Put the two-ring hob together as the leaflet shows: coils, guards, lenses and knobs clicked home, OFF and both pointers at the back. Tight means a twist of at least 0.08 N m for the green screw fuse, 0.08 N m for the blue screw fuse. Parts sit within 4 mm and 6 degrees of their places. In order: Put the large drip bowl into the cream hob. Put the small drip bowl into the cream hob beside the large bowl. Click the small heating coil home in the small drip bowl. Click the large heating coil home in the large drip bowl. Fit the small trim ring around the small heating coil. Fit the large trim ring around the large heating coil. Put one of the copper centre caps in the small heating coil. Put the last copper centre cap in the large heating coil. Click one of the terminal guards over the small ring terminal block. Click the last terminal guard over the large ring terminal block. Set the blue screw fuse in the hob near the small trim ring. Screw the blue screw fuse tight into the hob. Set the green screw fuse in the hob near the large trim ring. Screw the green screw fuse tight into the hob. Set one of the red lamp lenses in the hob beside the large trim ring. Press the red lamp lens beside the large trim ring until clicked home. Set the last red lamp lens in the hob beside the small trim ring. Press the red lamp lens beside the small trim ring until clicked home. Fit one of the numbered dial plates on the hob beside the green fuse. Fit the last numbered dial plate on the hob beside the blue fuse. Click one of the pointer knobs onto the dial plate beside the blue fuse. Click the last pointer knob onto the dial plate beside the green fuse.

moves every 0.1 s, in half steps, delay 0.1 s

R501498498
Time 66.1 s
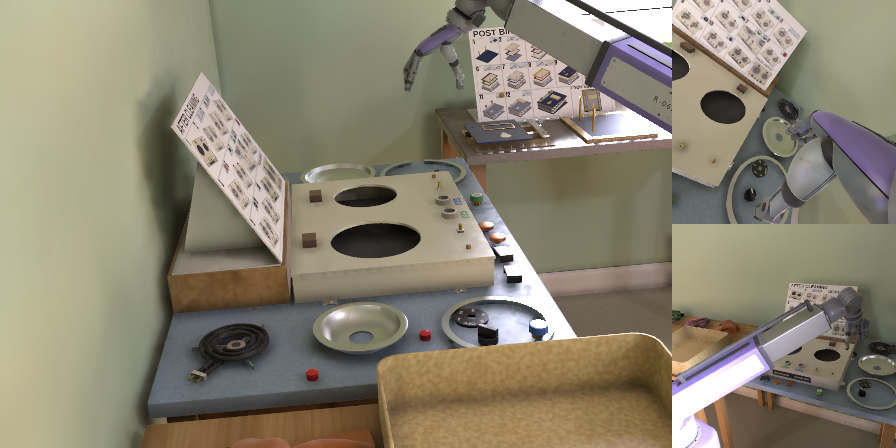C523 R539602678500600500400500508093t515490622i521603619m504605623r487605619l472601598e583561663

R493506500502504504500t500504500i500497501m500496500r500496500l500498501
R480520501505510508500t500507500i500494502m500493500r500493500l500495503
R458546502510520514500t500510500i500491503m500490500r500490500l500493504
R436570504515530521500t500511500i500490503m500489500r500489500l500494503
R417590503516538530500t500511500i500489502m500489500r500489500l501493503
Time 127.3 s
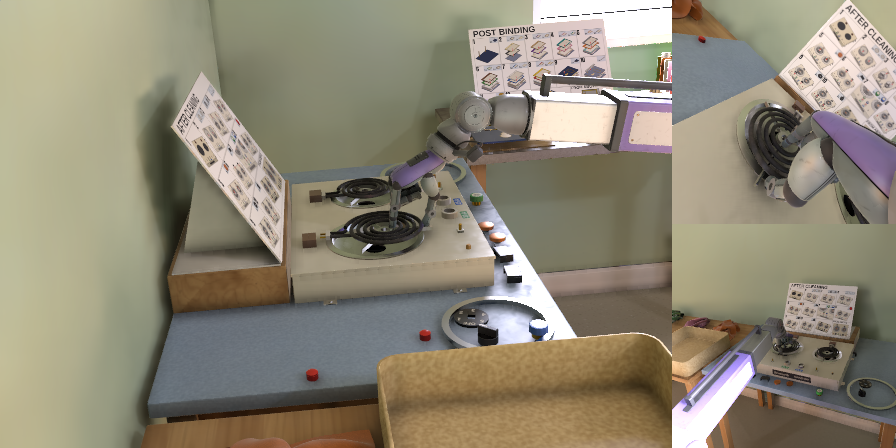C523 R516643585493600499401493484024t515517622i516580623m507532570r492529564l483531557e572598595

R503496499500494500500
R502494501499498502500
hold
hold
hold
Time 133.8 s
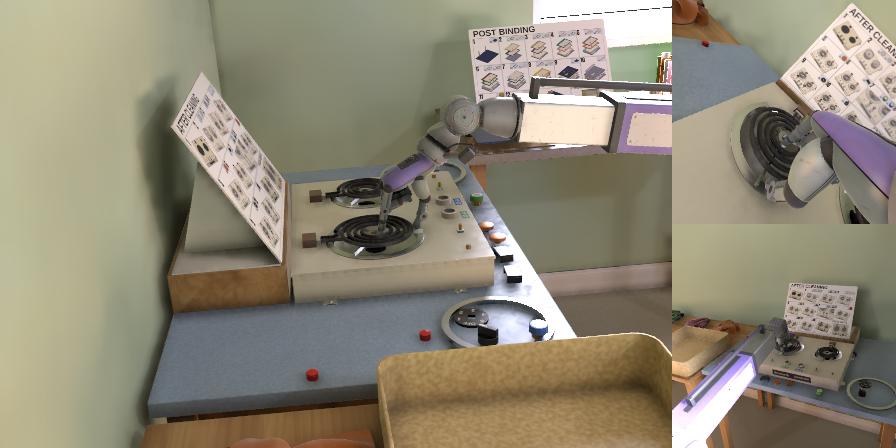C523 R512644585492600497402492480028t514515622i515584623m507532570r492528564l482530556e567600597

R502482501t500497500i500501500
R499470502t500497500
R499460502i500501500m500500502r499500501l500500502
R501458503t501497500m500501508r499499505l500499505
R502470501t501498500m500502509r499501509l500501507
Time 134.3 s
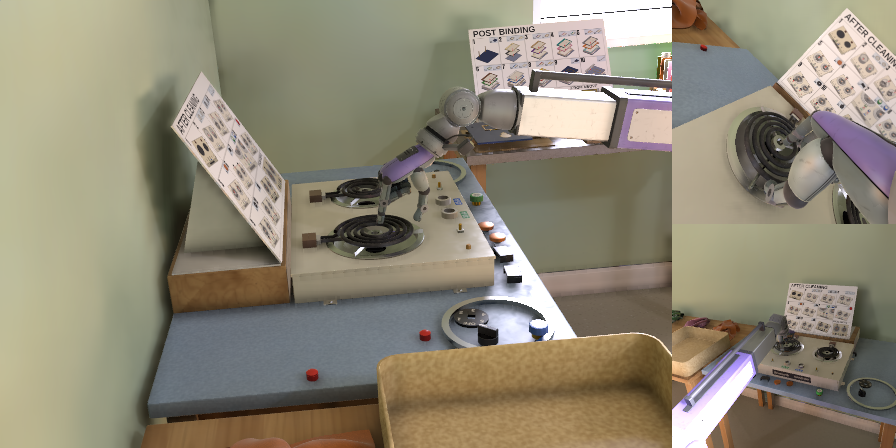C523 R512640585492600497402492481031t514513622i515585623m507532570r493528564l483530556e567596597

R502484501t501499500i500499500m500502509r499501507l500500508
Rm500503509r499501505l500502508
Ri500499500r500501503l500501504
Rm500501505r500501503
R502496501m499501503r500501502l500501502
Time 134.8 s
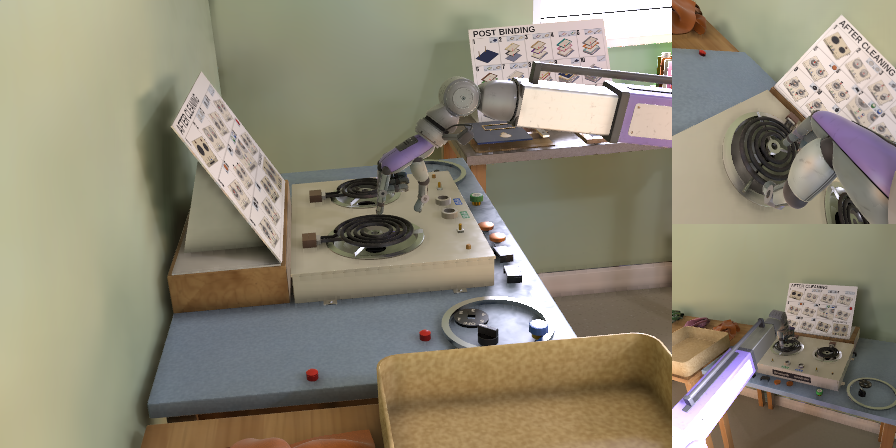C523 R512635585492600497402492481034t515511622i515584623m507535584r491529574l482531566e567592597

R502490501r500501502l500501502e500492500
R502478501r500501502l500501504e500480500
R502466501l500501502e500468500
R502456501l500500502e498460499
R502448501e501450498
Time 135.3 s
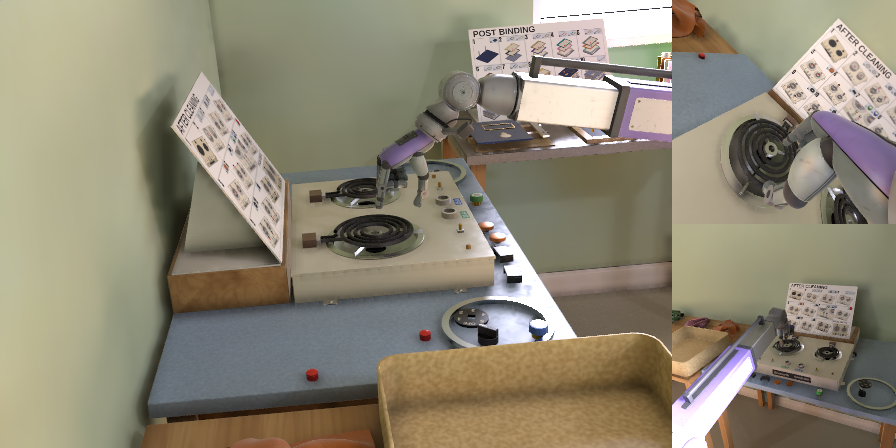C523 R511632585492600497402492481034t515511622i515584623m506536586r492531578l482532569e567589597

R502446501e501448498
R502448501l500500501e500450500
R503448502e500450500
R503450502e500452500
R502450501e500452500
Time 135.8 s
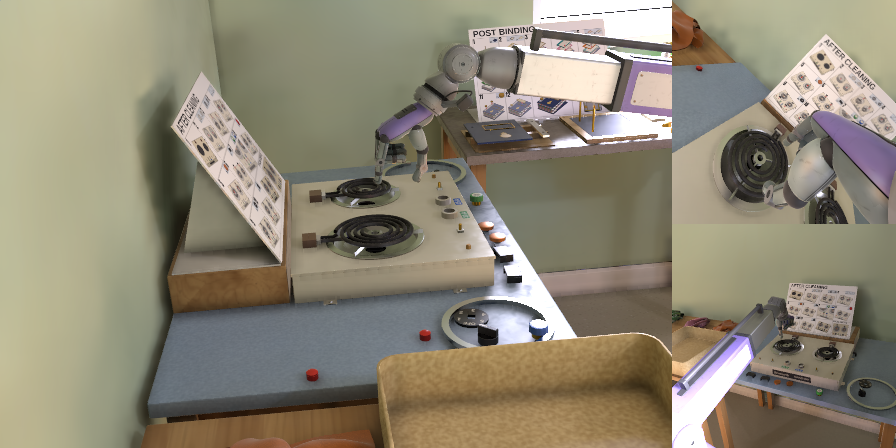C523 R511620585492600497402492481034t515511622i515584623m506536586r492531578l482532570e567576597

R502448501e498452499
R502452501e500454500
R503454502e500456500
R501452503e499454502
R501454503e499456502
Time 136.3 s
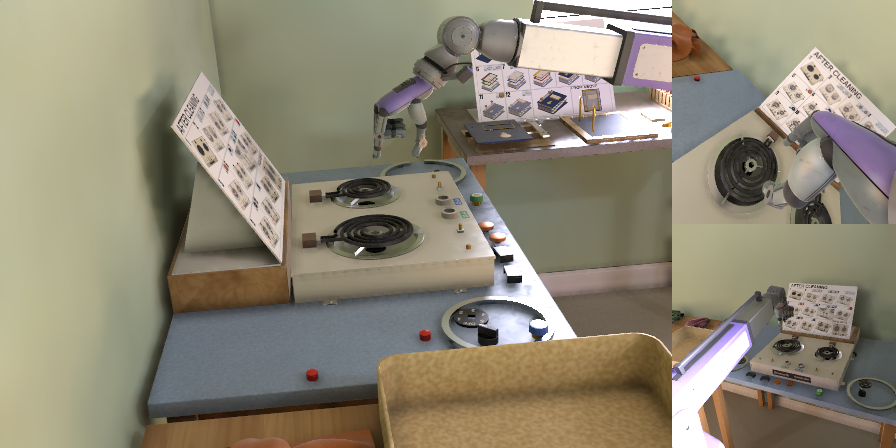C523 R512608585492600497402492481034t515511622i515584623m506536586r492531578l482532570e567564597

R502454501e500456500
R503454502e501456498
R503452502e501454498
R502450501e500452500
R502452501e500454500
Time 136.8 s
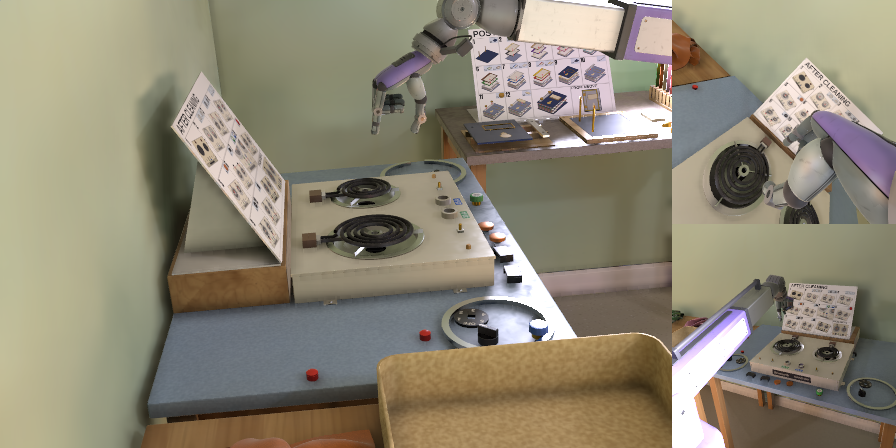C523 R512597585492600497402492481034t515511622i515584623m506536586r492531578l482532570e567553597

R502454501e500456500
R503456502e500458500
R502454501e500456500
R502458501e500460500
R502466501e501466498
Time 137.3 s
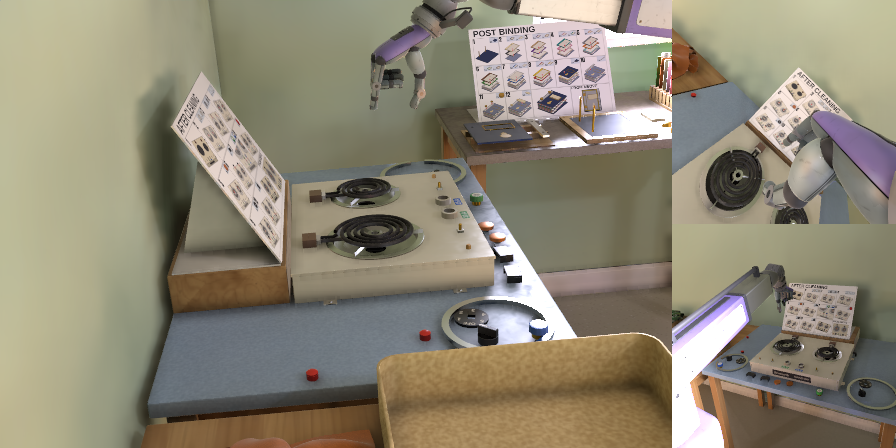C523 R512585585492600497402492481034t515511622i515584623m506536586r492531578l482532570e567542597

R503476502e502476501
hold
hold
hold
hold
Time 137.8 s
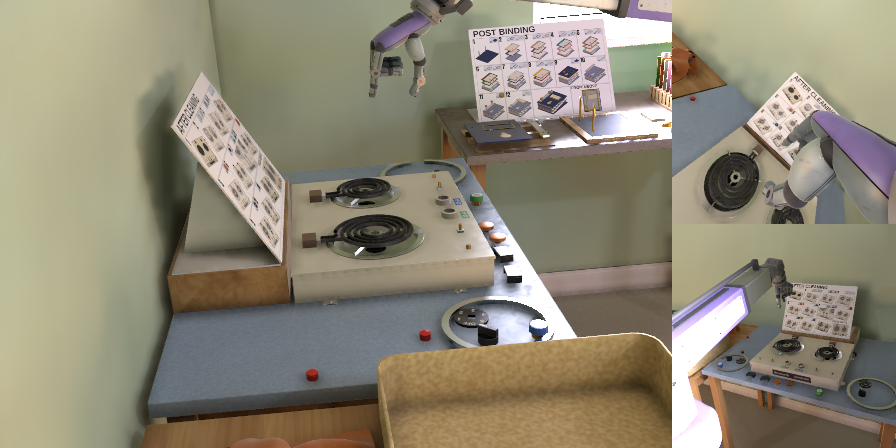C523 R512580585492600497402492481034t515511622i515584623m506536586r492531578l482532570e567537597

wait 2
Rt500499501i500502500
Rt500493501i500509499
Rt500485501i500515497
Rt500482500i501516496
Rt500485499
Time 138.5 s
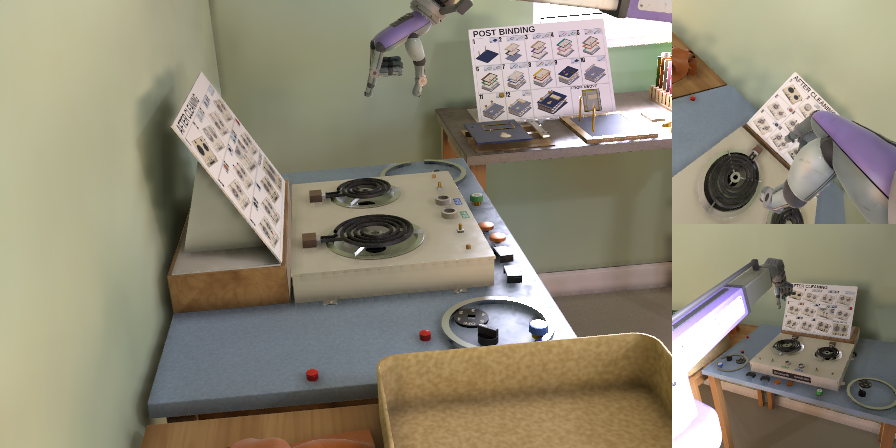C523 R512580585492600497402492481049t515501623i515595621m506536587r492531578l482532570e567537597

Ri500506498
hold
hold
R511510490t500501500i500499500
R524528477500498500500t500505500i500495501
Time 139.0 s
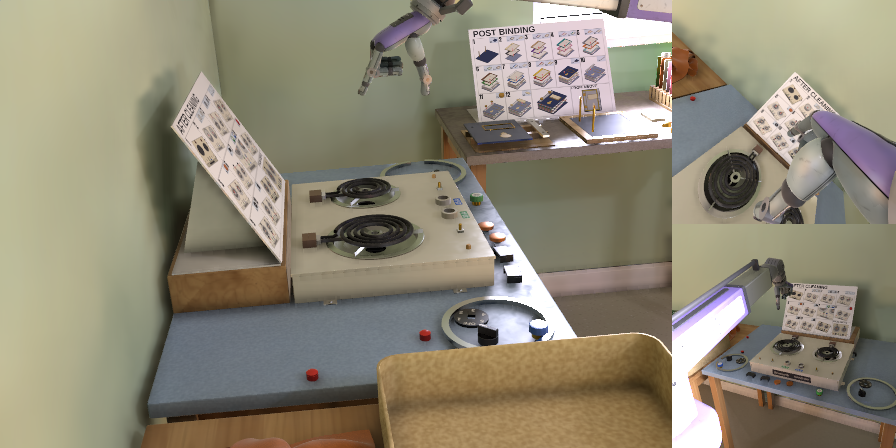C523 R512580585492600497402492481065t515490622i515603619m506536587r492531578l482532570e567537597

R543554456501494498500t500509500i500492502
R557576442502492497500t500511500i500491503
R568592428502490497500t500510499i500491501
R572596425502490497500t500510494i500489494
R575596425501488498500t500511488i500489488
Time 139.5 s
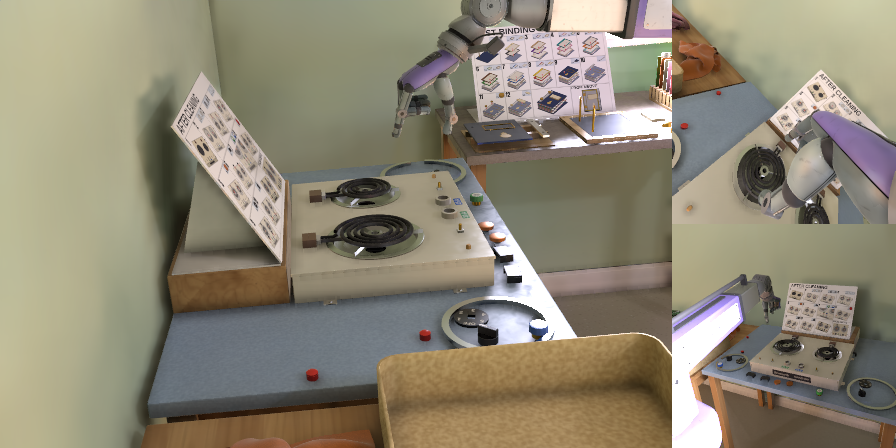C523 R522595573494600498403493476049t515501622i515593621m506536587r492531578l482532570e576550588

R573598424499488497500t500510487i501489485
R574600422500488496500t501510489i501490489
R572598422500490496500t501509493i501490494
R574600422500490496500t501510495i501490498
R573598424500488496500t502510497i501494499
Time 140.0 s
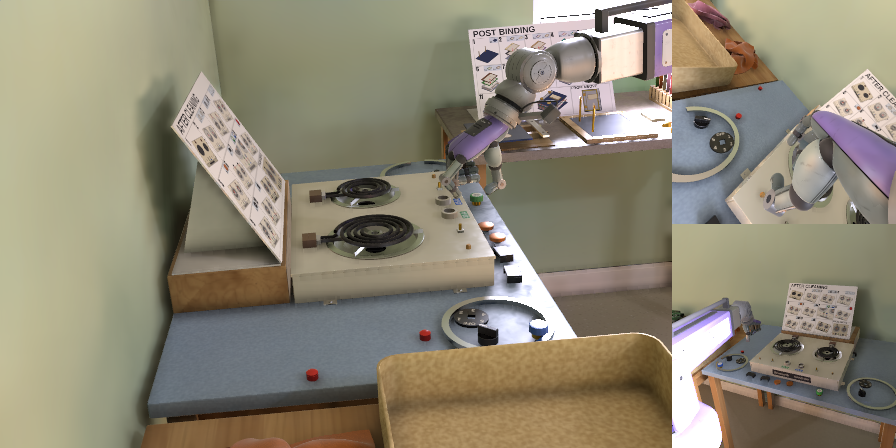C523 R541621554496600499406496466024t516517607i516576606m506536587r492531578l482532570e592570574

R572598425500488496500t501508499i501495500
R571598427501490498500t501504500i501495500
R561590435499492497500t500502500
R551582447499492497500
R533562467499494497500t500502500
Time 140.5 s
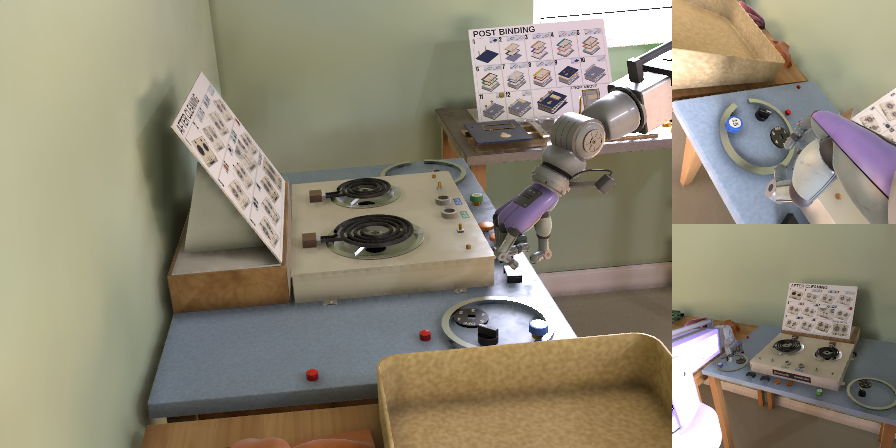C523 R560648534499600500409499458009t517527604i518567606m506536586r492531578l482532570e605589560

R517538485t500502499i500495498m500500499r500500499l501500500
Rt500499500i500500499m501500500r499500500l500500501
R502504501t500500499i500499499
R501498503t500500501i500502500m500500501
Rt500501500
Rr500500499
